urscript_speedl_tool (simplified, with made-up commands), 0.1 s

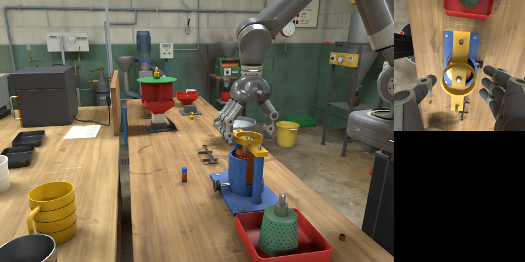R 155 292 886, 0 100 0, -97 0 -24, 104, tips 0 -65 176, 30 62 178, 0 63 178, -30 62 178. Camera 486, 0 30 95, 100 0 0

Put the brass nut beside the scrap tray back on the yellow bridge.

speedl(in_tool([0.001, 0.001, -0.078, 0.00, 0.00, 0.00]), a=5)
rq_move(80)
set_thumb([0.000, 0.000, 0.000])
set_index([0.000, 0.000, 0.000])
set_middle([0.000, 0.000, 0.000])
set_ring([0.000, 0.000, 0.000])
